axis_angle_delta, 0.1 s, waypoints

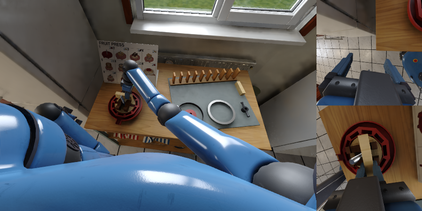R 500 253 119, -15 22 -96, 98 -9 -17, 23. L 287 512 168, 23 33 -92, -21 -90 -38, 94. Base. Camera 95 8 785, 47 6 -88, 12 -99 0

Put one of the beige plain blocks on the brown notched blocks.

right position: 0.0 0.0 -0.6; gripper: 0.0
left position: 0.0 0.0 0.0
base: 0.0 0.0 0.0
